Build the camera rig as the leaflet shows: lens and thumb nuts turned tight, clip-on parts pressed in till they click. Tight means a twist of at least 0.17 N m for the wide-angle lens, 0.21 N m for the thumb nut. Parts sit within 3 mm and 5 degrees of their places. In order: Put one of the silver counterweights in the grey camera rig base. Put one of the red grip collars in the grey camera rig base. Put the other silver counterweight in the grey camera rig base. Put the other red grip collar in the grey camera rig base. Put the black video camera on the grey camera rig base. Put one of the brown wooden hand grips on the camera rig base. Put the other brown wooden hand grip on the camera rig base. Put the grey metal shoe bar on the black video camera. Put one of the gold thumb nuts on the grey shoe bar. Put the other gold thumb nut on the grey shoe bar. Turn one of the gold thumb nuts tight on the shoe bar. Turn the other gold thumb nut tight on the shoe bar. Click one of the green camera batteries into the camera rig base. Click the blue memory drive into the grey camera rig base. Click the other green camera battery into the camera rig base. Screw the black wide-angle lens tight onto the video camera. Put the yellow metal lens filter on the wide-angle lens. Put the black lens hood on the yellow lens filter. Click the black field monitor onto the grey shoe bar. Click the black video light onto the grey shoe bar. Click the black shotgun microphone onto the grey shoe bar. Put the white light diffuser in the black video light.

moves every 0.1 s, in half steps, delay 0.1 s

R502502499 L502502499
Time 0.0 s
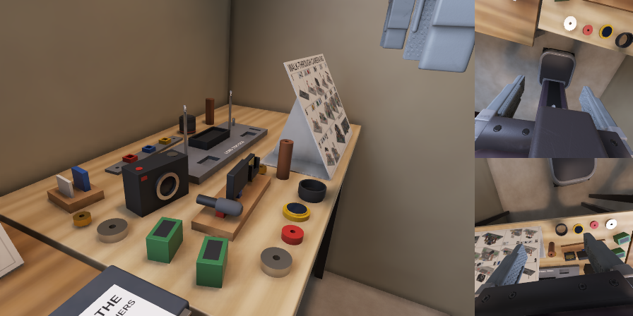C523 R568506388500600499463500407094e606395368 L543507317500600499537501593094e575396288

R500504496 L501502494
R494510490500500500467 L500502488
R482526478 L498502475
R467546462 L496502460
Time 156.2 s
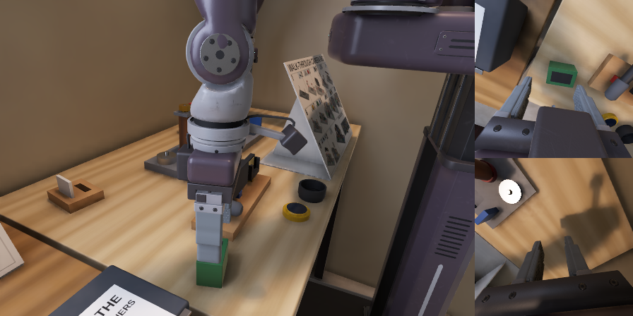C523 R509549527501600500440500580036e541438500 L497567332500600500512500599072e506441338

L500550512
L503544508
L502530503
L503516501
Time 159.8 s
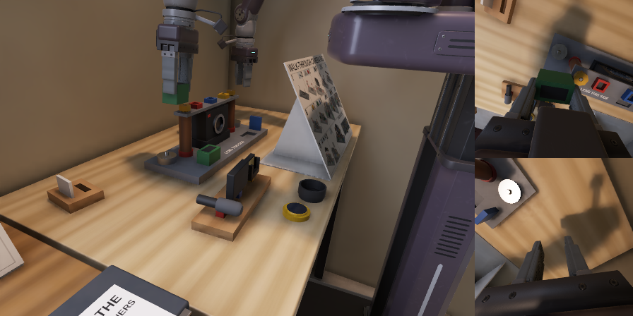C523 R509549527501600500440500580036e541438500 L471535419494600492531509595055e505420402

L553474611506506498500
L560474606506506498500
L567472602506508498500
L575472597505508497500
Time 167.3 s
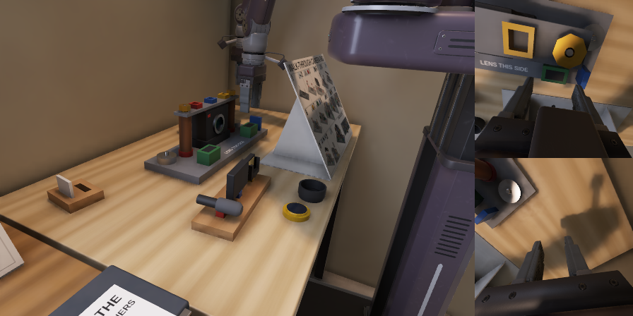C523 R509549527501600500440500580036e541438500 L513556473499600500545501589066e529440438

L417420500
L398448500
L393498499
L398546500
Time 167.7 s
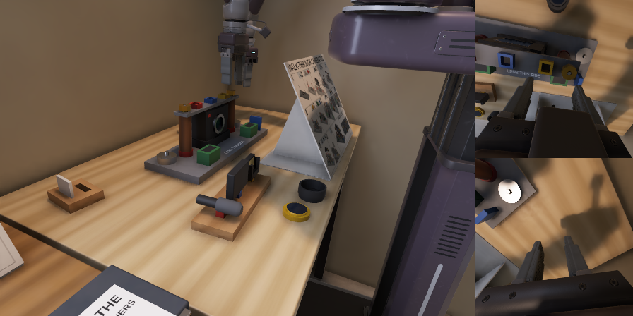C523 R509549527501600500440500580036e541438500 L496538474499600500545501589066e522432431

L423584499
L452600499
L476594499
L489578497
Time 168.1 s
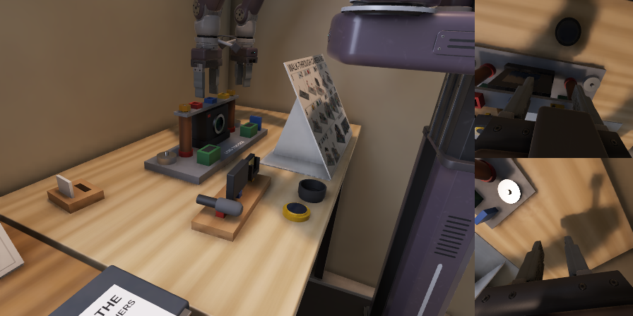C523 R509549527501600500440500580036e542437500 L480553475500600499545501589066e511449433

L496552498
L499532498
L501514497
L501506497
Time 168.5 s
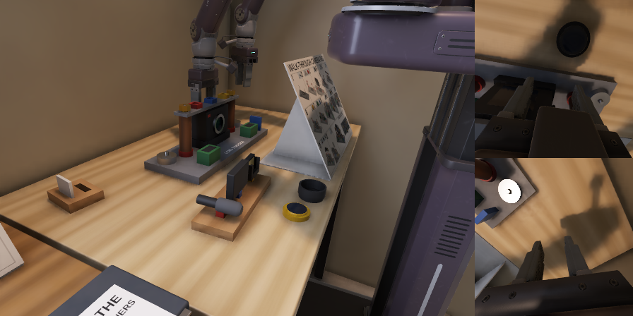C523 R509549527501600500440500580036e542437500 L478564474499600499545502589066e509460434

hold
hold
R501500497 L502500499
R501490497e500488500 L502490499e498484501
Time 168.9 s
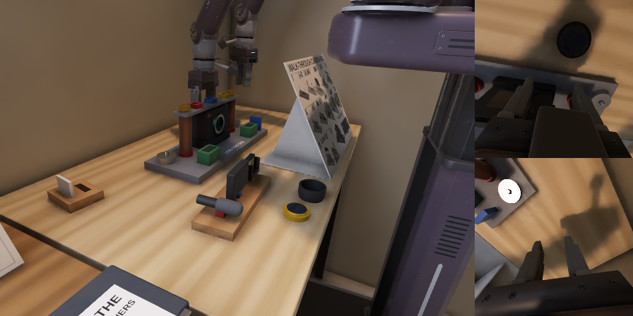C523 R509549527501600500440500580036e542438500 L478565474499600499545501589066e509460434

R501474497e500472500 L501474497e498468501
R501460497e498458501 L502462496e497458499
R502460496e498458501 L502460496e499458498
R502466496e500464500 L501466497e499464498
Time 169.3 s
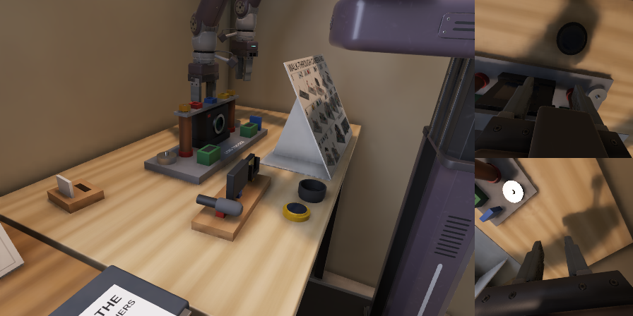C523 R509543527501600500440500580036e542432500 L478559474499600499545501589066e509455434

R502482499e500480500 L501482497
hold
hold
hold
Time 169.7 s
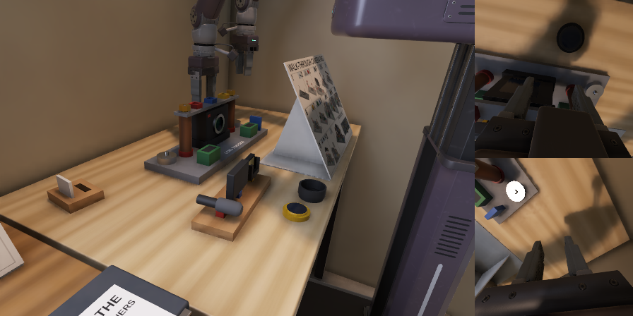C523 R509540527501600500440500580036e541428500 L478555474499600499545501589066e509450434

R502500496
hold
R505498492499498498500
R510494486498496497500
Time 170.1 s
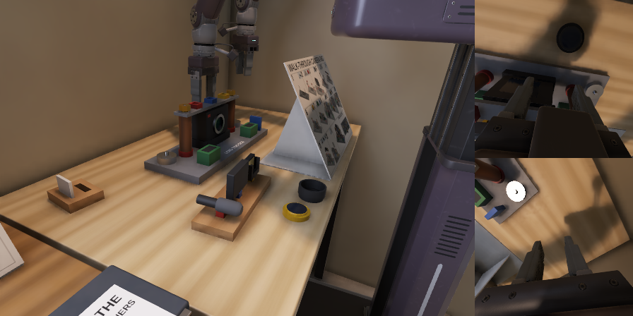C523 R509540527501600500439500580036e542428500 L478555474499600499545501589066e509450434

R525482468496492493500
R543468445494486487500
R563456420490480480500
R575448405485476476500
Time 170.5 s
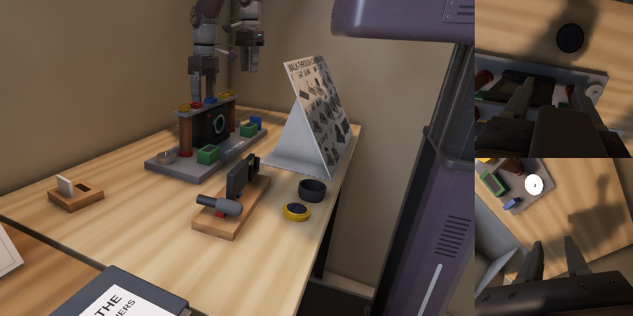C523 R516534519508600497433508574036e543423497 L478555474499600499545501589066e509450434

R584446397481474474500
R586444396480474472500
R587444394479474473500
R585448395477476474500
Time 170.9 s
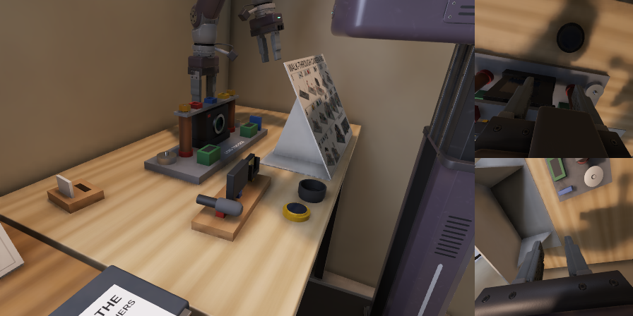C523 R533522498526596488424528558036e548411487 L478555474499600499545501589066e509450434

R579458403476478477500
R567470418478482481500
R548484441484488486500
R529496463489492490500
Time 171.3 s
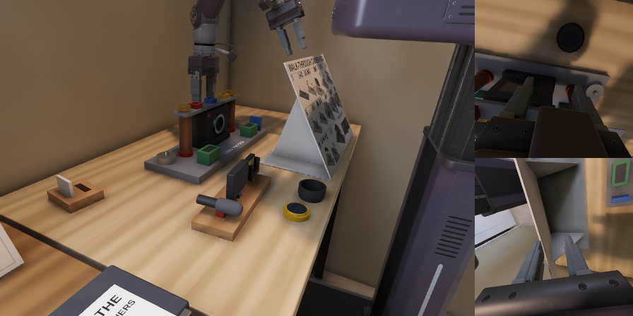C523 R548514479542589480421546541036e552403478 L478555474499600499545501589066e509450434

R514502482
R506504491
R502502496
hold
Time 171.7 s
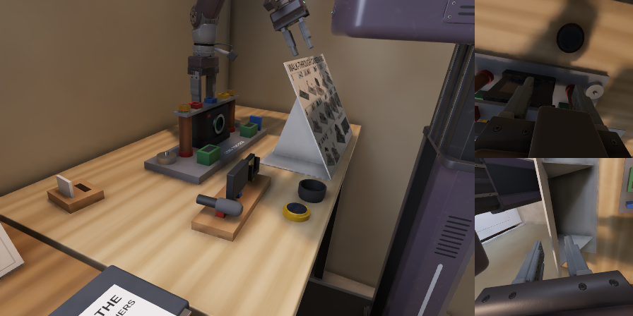C523 R550514476545587478422550537036e552403477 L478555474499600499545501589066e509450434

hold
hold
Re480490506
R500502496
hold
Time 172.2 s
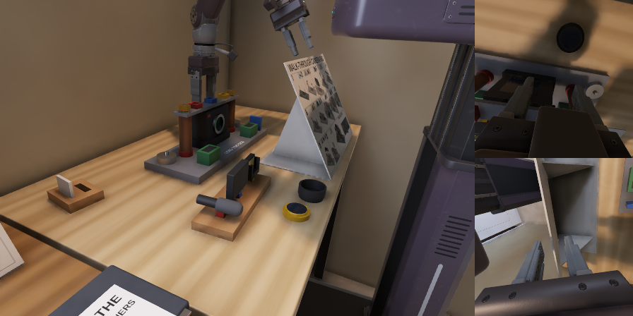C523 R550514476545586478422550537036e551403477 L478555474499600499545501589066e509450434

hold
R514512491
R524526485502502499500
R527536483
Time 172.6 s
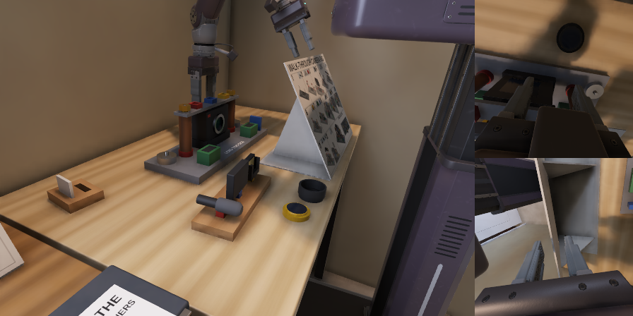C523 R552516475545586478422550538036e551403477 L478555474499600499545501589066e509450434

R525538487500502500500
R520534490
R514526491
R510516494
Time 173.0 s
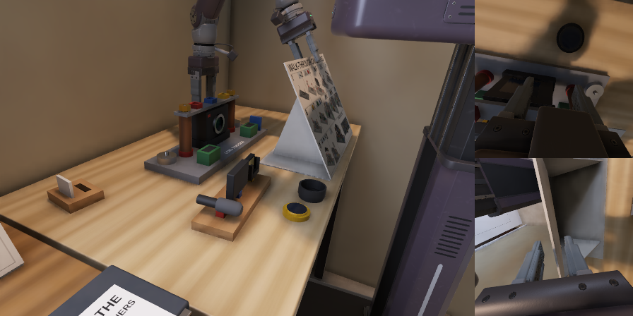C523 R556523473545586478423551539036e548407478 L478555474499600499545501589066e509450434

hold
hold
R499500498
R499502498500500500464
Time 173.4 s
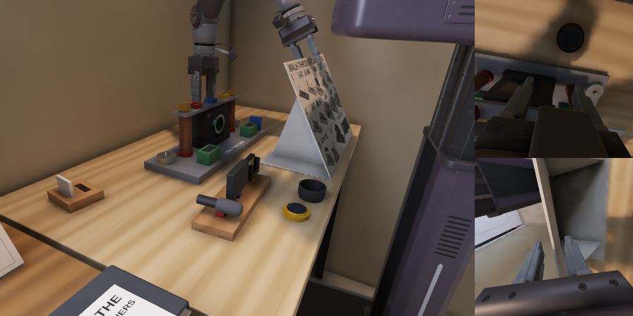C523 R557524473545586478423551539036e547409478 L478555474499600499545501589066e509450434

R501502497
hold
hold
hold
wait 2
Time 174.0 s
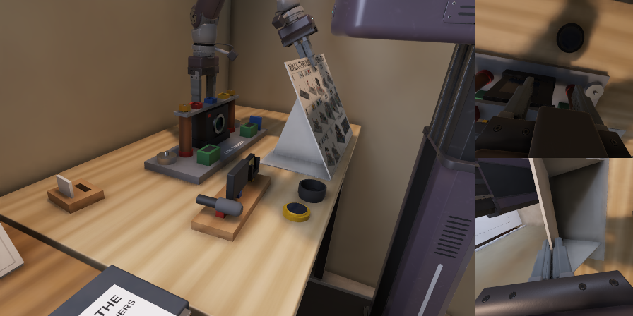C523 R557524473545586478423551539007e547409478 L478555474499600499545501589066e509450434

hold
R501498497
R502494499
R505486504
R509482514
R516486530
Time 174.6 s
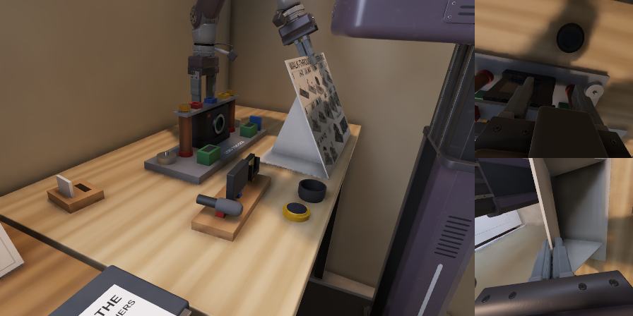C523 R557523473545587478423550539007e548407478 L478555474499600499545501589066e509450434

R523494544
R528498556
R532500562502498499500
R532500562
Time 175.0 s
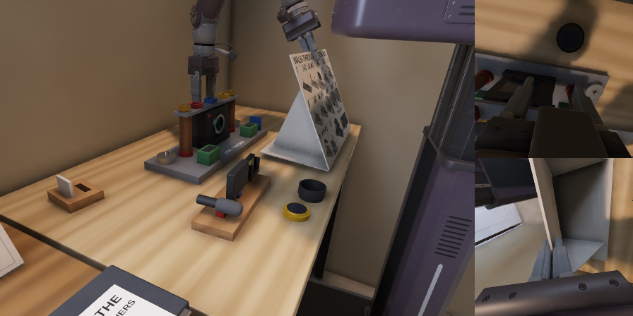C523 R561521482545586477423550539007e553406484 L478555474499600499545501589066e509450434

R529500557
R525502548
R520506539
R512512523
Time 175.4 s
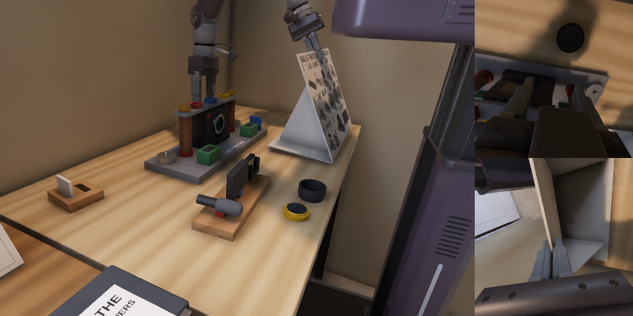C523 R567521495545587478422550538007e557406492 L478555474499600499545501589066e509450434

R507516507
R503516501
R503514498500498500500
R501508497
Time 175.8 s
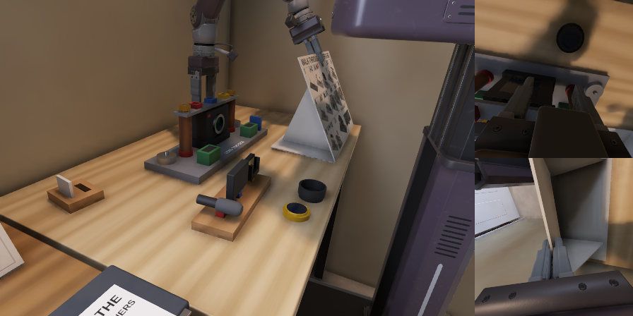C523 R569524498545586478423551538007e557409496 L478555474499600499545501589066e509450434

L502500499
hold
hold
R502504496500500500529 L497500492500504500500
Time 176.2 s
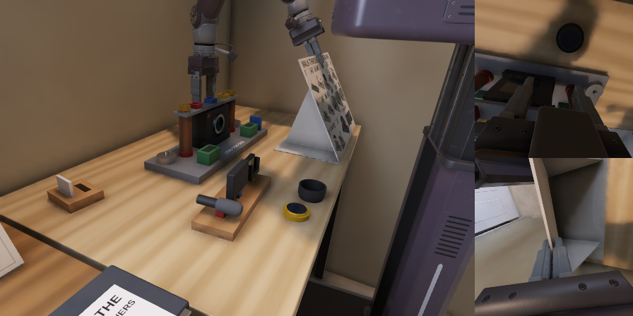C523 R569525498545586478422550538007e557410496 L478555474499600499545501589066e509450434

Re494496506 L492496484500508500500e498498497
L480490465500514500500
R499500498 L470484445500522500500
R497494499 L457478423500532500500
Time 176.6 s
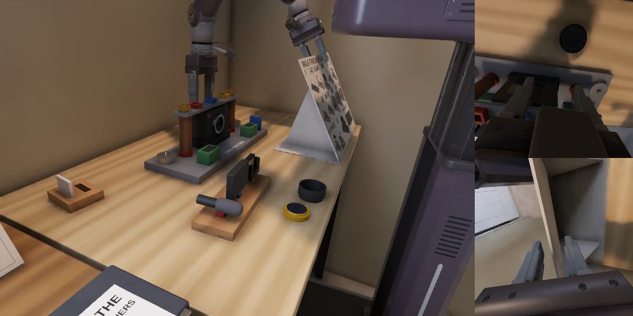C523 R569525498545586478422550537036e556409497 L476554471499600499550501586066e508449432

R493482500 L447472408500540500500
R482464505 L443470399500546500500
R465452508501500502532 L442468397500546500500
R434468501503500505500 L443468401498544501500
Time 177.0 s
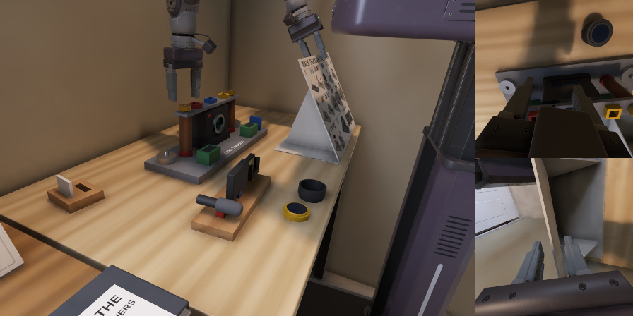C523 R566521499545586478422550538036e557406495 L465548453499600500573501569066e501439422

R405494491505498511500 L447470408498542501500
R381516483506498517500 L454476420498536501500
R373530478507498519500 L463482438498528501500
R367540477507498519500 L476488458497518499500
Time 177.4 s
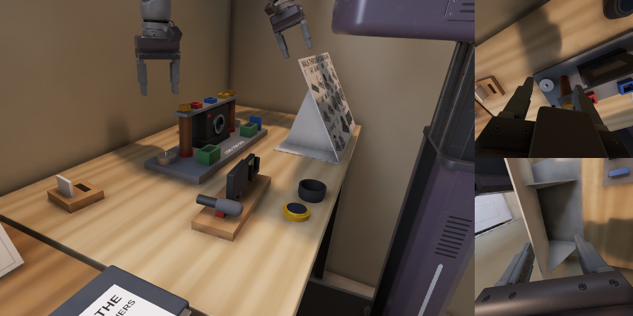C523 R548518498539590482418543538068e551405490 L454542434499600500590501544066e494433410

R370548478506498520500 L490494476497510499500
R371552479507498522500 L498498489
R371556479507498522500
R371558479507498522500
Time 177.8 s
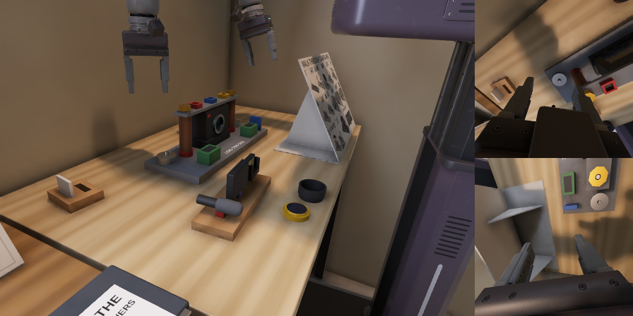C523 R520527494528595488413531539068e538415485 L450540428499600499594501535066e493432406

R374560480508498521500
R374564480508498521500
R377566481508498521500
R382570482508498521500
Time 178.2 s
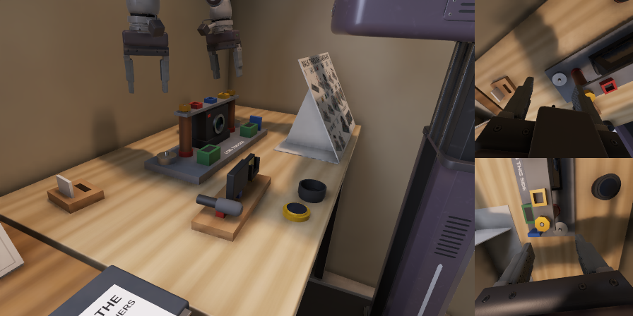C523 R493539490516599493409517538068e526429481 L450540428499600499594501535066e493431406

R388572483507498519500
R409570487506498517500
R433562490504498514500
R460544492 L502500499
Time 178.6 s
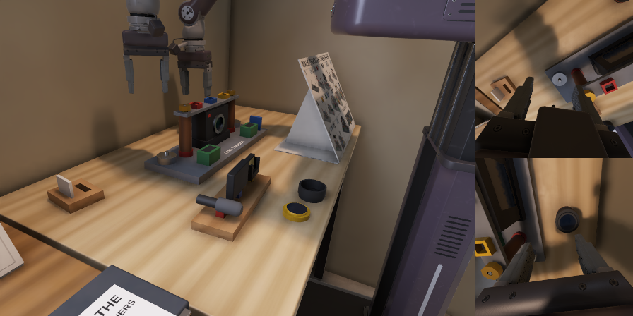C523 R470554487505600499407505537068e517450477 L450540428499600499594501535066e493431406

R481530496502500506500
R494516499
hold
hold
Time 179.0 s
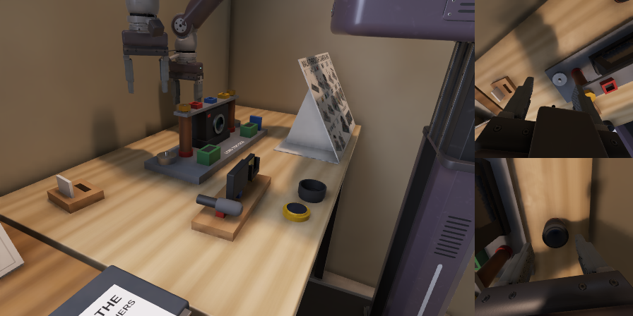C523 R464560486501600500407501537068e516459476 L450540428499600499594501535066e493431406

hold
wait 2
R503500501
R504500502 L504502500
hold
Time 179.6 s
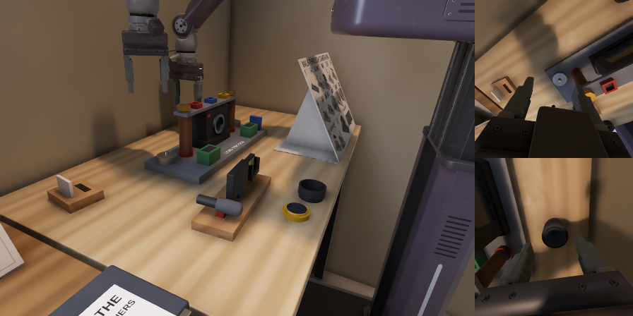C523 R464560487501600500407501537068e516459476 L450540428499600499594501535066e493431406

hold
hold
R501520502
R499542503
R499556503
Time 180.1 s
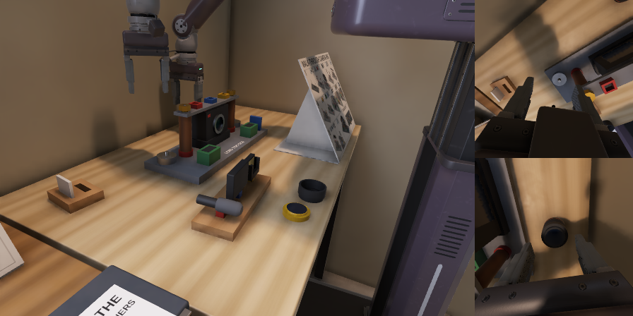C523 R464562487501600500407501537068e516461476 L450540428499600499594501535066e493431406

R501558502
R503550501
R503536501
R502518499
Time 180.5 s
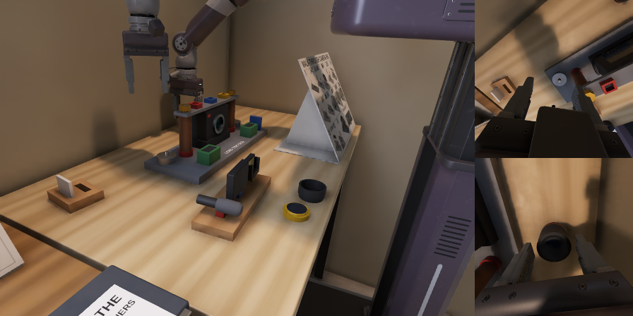C523 R464573487501600500407501537068e517474476 L450540428499600499594501535066e493431406

R502506499501500502460
R502500499501500502460
R502500499500500500460
R502502499500500500490
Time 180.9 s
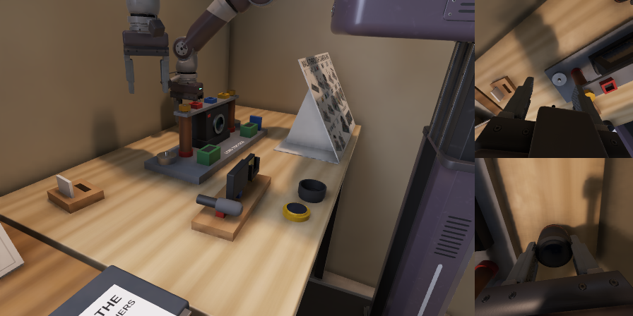C523 R464575487500600500407500537053e517476476 L450540428499600499594501535066e493431406

R502502499500500500490
R502500499500500500490
hold
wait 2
R503496501
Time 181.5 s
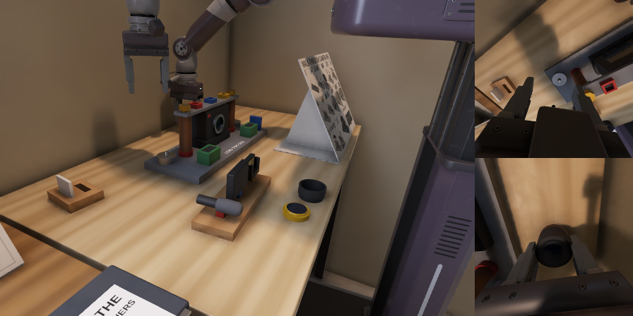C523 R464575487501600500407501537053e517476476 L450540428499600499594501535066e493431406

R504486500
R506464498
R510442496
R517414494
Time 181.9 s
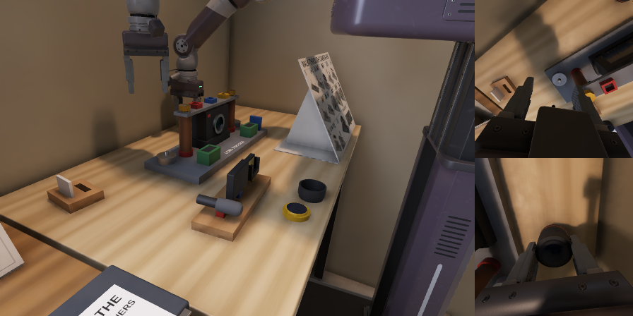C523 R464572487500600500407500537053e517471476 L450540428499600499594501535066e493431406

R525396494
R528386492
R528388492
R525402494499500498500
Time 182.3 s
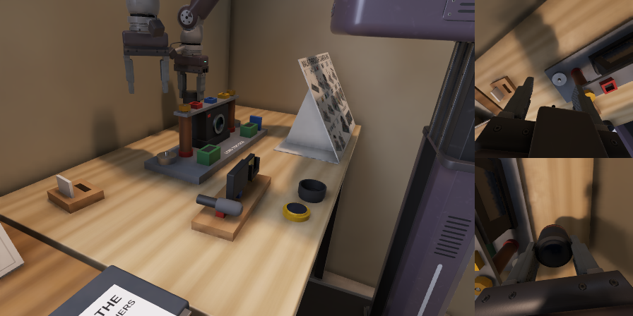C523 R468551486500600500407500537053e518447475 L450540428499600499594501535066e493431406

R521424496
R514450496
R508470497
hold
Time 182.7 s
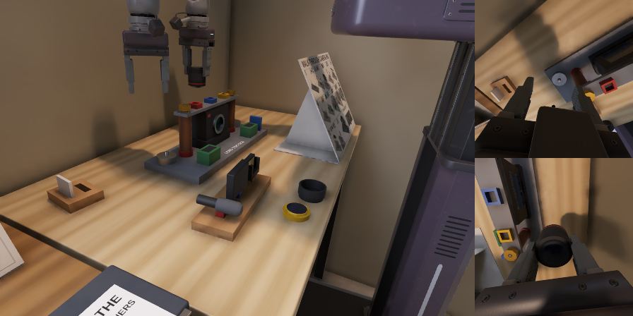C523 R472535485500600500407500537053e522431475 L450540428499600499594501535066e493431406

hold
hold
B498501500
R503498498 B490506500
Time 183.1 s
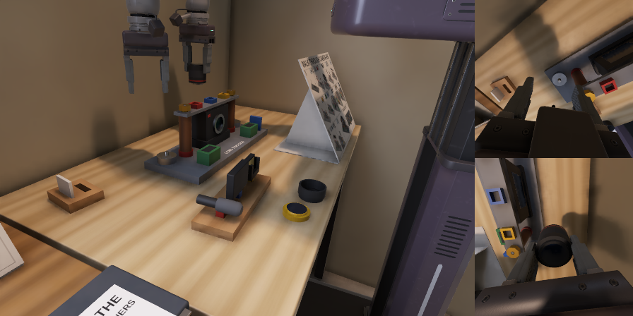C523 R473533485500600500407501537053e523430474 L450540428499600499594501535066e493431406

B480512500
B470517500
L506496491 B460522500
B453526500
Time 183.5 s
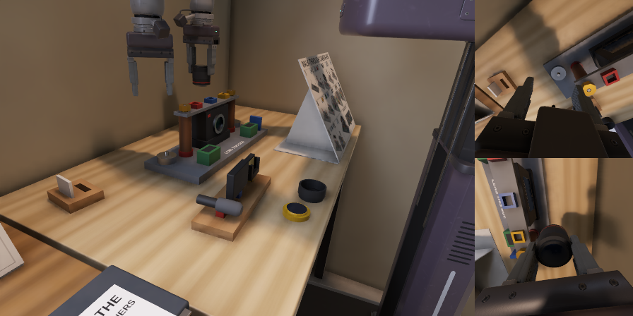C523 R478534479501600499407501537053e529429467 L455540422499600499594501535066e499431399

R503498498 B448530499
B445532499
B443532500
B444531500
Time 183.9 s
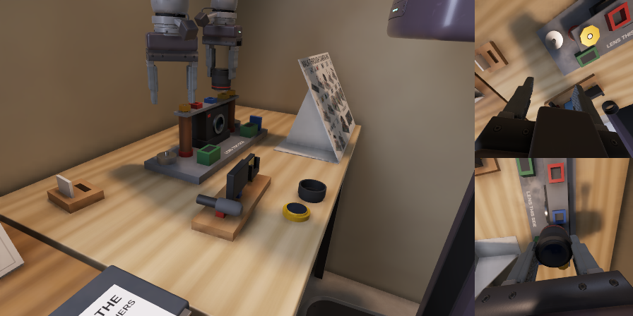C523 R494533459500600500407500537053e544429448 L472540402499600499594501535066e514431380

B447530500
B452527500
B459523500
B467519500
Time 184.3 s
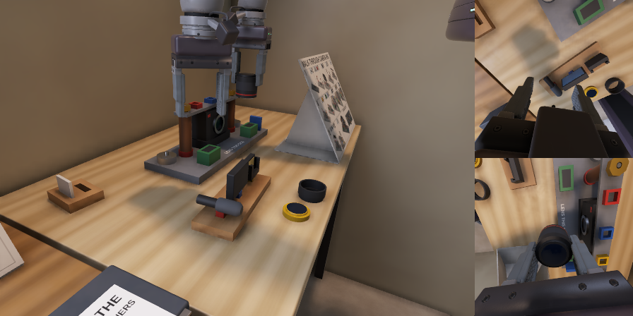C523 R511533438500600500407500537053e561430427 L488539381499600499594501535066e530432359

L500504504500500500500 B476514500
B487507500
hold
hold
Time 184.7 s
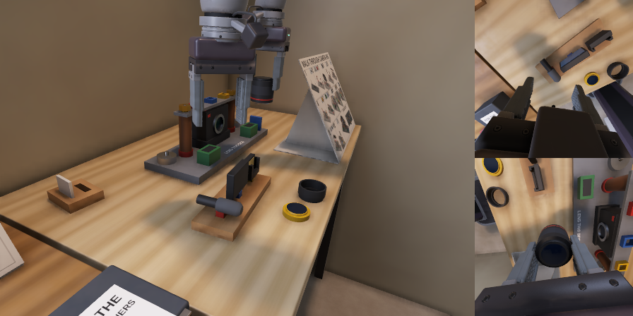C523 R518533428500600500407500537053e568430418 L496540371499600500594501535066e538432350

hold
hold
hold
R503500498502498506500
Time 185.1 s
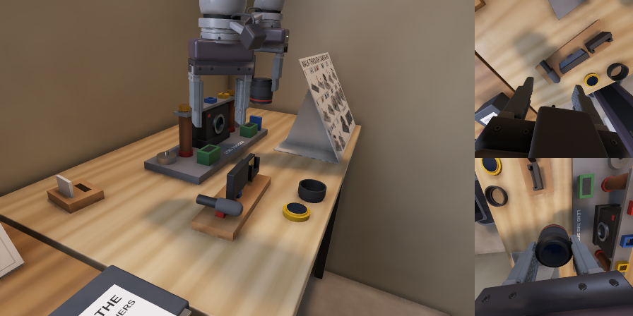C523 R518534429501600499407501537053e568430418 L495540372499600499594501535066e538431350

R499508503503494512500
R492518510506488525500
R487524513511482536500
R491524513515482538500
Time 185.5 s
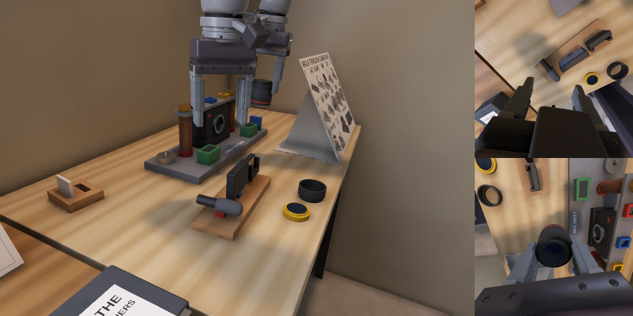C523 R517535429490600502406490533053e570429418 L496540372499600499594501535066e538431350

R493520511515484535500
R492516510513486532500
R491516508512486530500
R493516507510488527500
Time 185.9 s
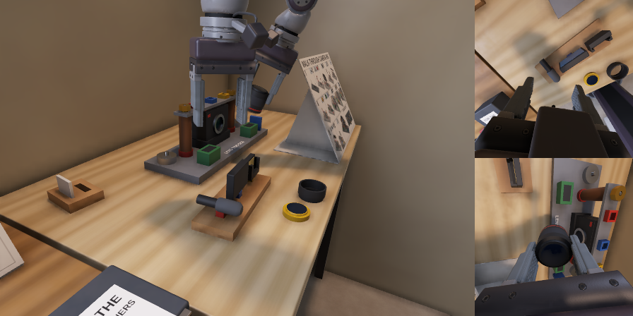C523 R515540432465593509409463519053e573430418 L496540372499600499594501535066e538431350

R496512505511492521500
R498510504512494519500
R498508501508494516500
R497508499508494516500 L502502499
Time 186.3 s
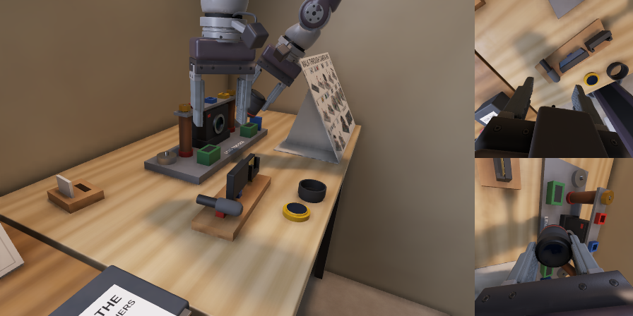C523 R513543434449585513415447509053e578436418 L496540372499600499594501535066e538431350

R499508506510494515500
R501510509510494515500
R498508508510494515500
R496512505513494520500
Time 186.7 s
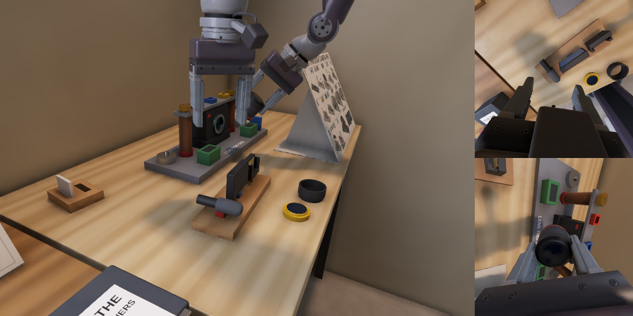C523 R512545435439577516422438502053e579439418 L496540372499600499594501535066e538431350

R490522511526490538500
R487536517545486552500
R491540523560492554500
R493538523569500549500
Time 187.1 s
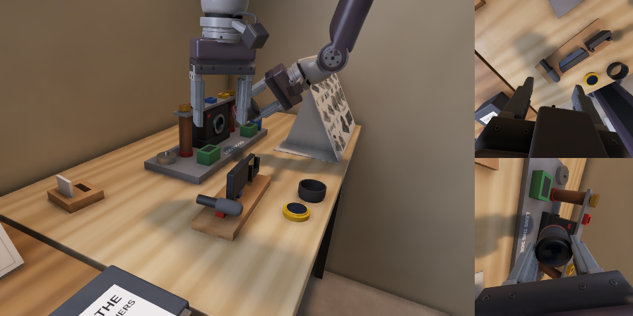C523 R510550438420555524441422482053e579454418 L496540372499600499594501535066e538431350

R499540522566506541500
R502540518559510534500
R499538513545508526500
R491536513527504516500
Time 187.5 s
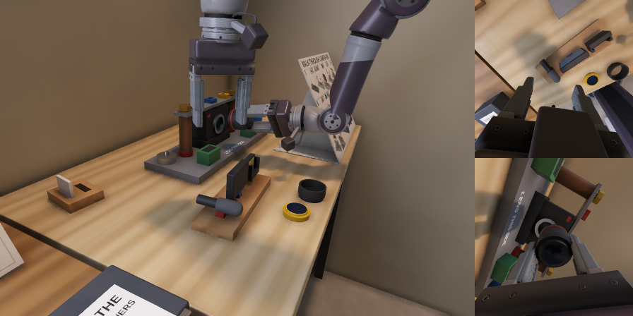C523 R508558443410512543464425445053e582486414 L496540372499600499594501535066e538431350

R484524512511502507500
R483512511
R487502506
hold
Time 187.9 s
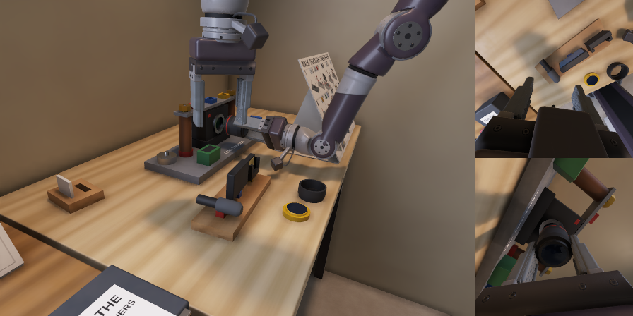C523 R505563446411500545468430437053e585501414 L496540372499600499594501535066e538431350

hold
R500500500
R490502506501500502500
R481506515502502503500
